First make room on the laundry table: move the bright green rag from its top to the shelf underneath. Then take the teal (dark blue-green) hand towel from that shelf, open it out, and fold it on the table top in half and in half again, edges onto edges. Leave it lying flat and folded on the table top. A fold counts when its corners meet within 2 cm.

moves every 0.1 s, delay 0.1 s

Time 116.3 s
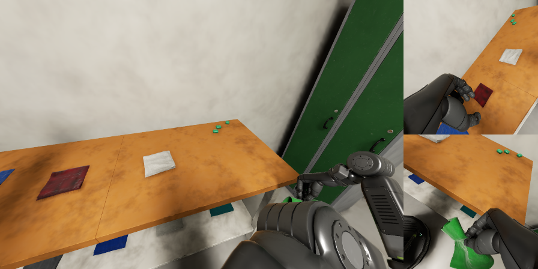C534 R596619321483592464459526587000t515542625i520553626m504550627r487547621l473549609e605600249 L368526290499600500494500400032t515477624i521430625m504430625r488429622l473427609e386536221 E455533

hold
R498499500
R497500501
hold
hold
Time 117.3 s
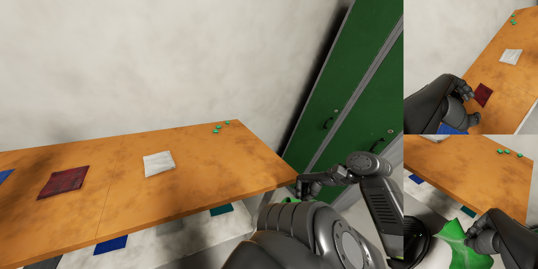C534 R596619321483592464459526587000t515542625i520553626m504550627r487547621l473549609e605600249 L368526290499600500494500400032t515477624i521430625m504430625r488429622l473427609e386536221 E455533

hold
hold
hold
hold
hold
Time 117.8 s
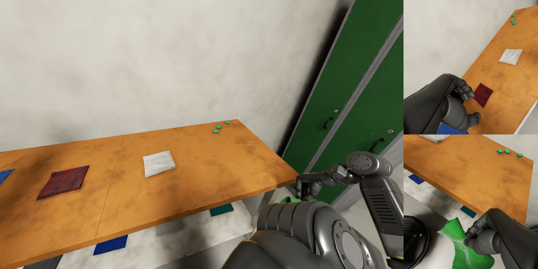C534 R596619321483592464459526587000t515542625i520553626m504550627r487547621l473549609e605600249 L368526290499600500494500400032t515477624i521430625m504430625r488429622l473427609e386536221 E455533

hold
R499501500 L498503500
R499505500e502501498 L498507500499500499500e500507503
R499509500e502505498 L498512501e500513505
R498513500e501510499 L498516501e499518505
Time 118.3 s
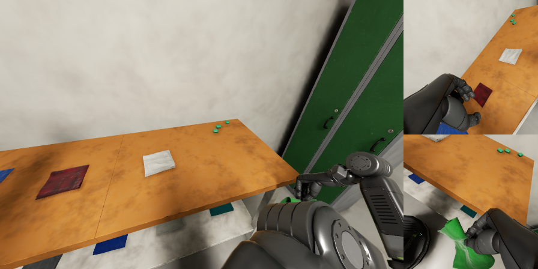C534 R596619321483592464459527587000t515542625i520553626m504550627r487547621l473549609e606599249 L368527289500600500494500400032t515477624i521430625m504430625r488429622l473427609e387535221 E455533

R499517500e500514499 L498518501e498522504
R499520500e499517499 L498522500e497526505
R499524500500500499500e497519499 L498526501e495530505
R498525501e496519499 L497527501e494531504
R498523500e497518499 L497525501e494528504
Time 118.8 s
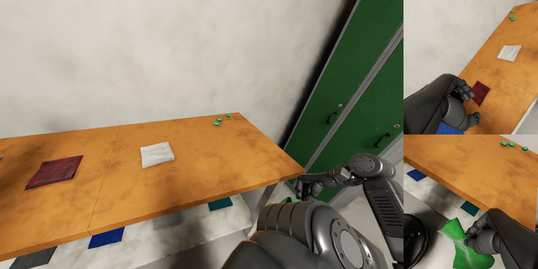C536 R599619318484592464459527587000t515542625i520553626m504550627r487547621l473549609e608595245 L371527287500600500494500400032t515477624i521430625m504430625r488429622l473427609e388537221 E455533

R498521500e497518499 L497524500e495527504
R499520500e497517500 L498522500e495526504
R499520500e497517500 L498522500e495525504
R499520500e496517500 L498522500e494525505
R499519500e496517501 L498522500e494525505
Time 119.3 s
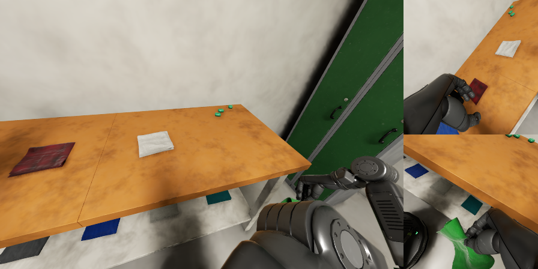C537 R603618313484592464460527587000t515542625i520553626m504550627r487547621l473549609e610592239 L375527283500600499494499400032t515477624i521430625m504430625r488429622l473427609e389539219 E455533

R499518500e496516501 L498520501500500499500e494523504
R499518500e496515501 L498519501e493521502
R499520500499500499500e496516500 L499521500e492523501
R499520500e495516501 L499521500e492523501
R499518500e495515500 L498520500e492521501
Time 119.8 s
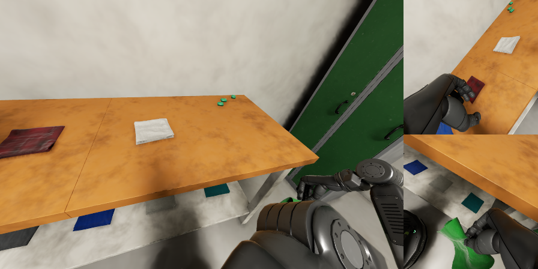C540 R609616308485592464460528587000t515542625i520553626m504550627r487547621l473549609e613587234 L380525279500600499493499400032t515477624i521430625m504430625r488429622l473427609e390539216 E455533

R499517500e495514500 L498519500e492520501
R499518499e495515500 L498520500e491521500
R499519500e494517501 L499520500e491521500
R500520500e494516501 L499521500e491522500
R500519500e494515501 L499520500e491521500
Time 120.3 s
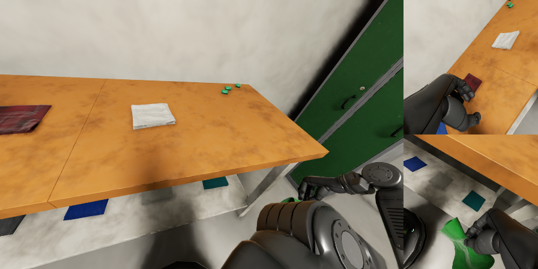C542 R615613301484592463461528588000t515542625i520553626m504550627r487547621l473549609e616582227 L386522274501600499493499400032t515477624i521430625m504430625r488429622l473427609e392537211 E455533

R500518499e494515501 L499519500e491520501
R499518500e493516501 L499520500e491521501
R499518500e493516502 L499519499e491520501
R500520499e493517502 L500520499499500500500e491521500
R500519499e493516502 L500519499e491520501
